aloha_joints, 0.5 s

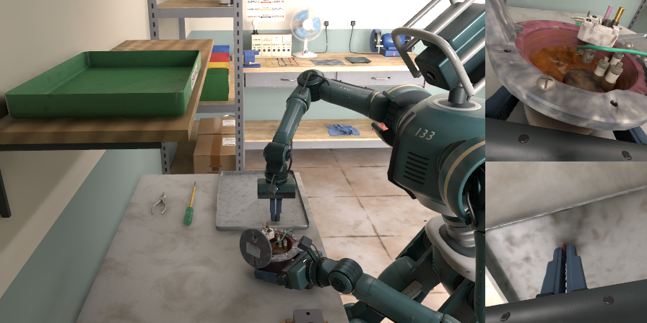R joints 103 46 -126 112 -91 62 -24, 412 -213 17, 0 1 -100, 100 -5 0, 4. L joints 1 26 -33 117 -151 28 -5, 449 35 24, 70 -65 -29, -68 -74 2, 99. Torso joints 352. Base. Camera 568 956 703, -5 -92 -39, -100 5 -1
[0.011, 0.454, -0.568, 2.033, -2.644, 0.497, -0.089, 0.90, 1.800, 0.802, -2.204, 1.947, -1.586, 1.075, -0.421, 0.04, 0.352, 0.000, 0.000, 0.000]

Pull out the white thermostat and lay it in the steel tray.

[0.012, 0.454, -0.569, 2.033, -2.643, 0.497, -0.090, 0.81, 1.802, 0.803, -2.203, 1.949, -1.584, 1.077, -0.422, 0.17, 0.352, 0.000, 0.000, 0.000]
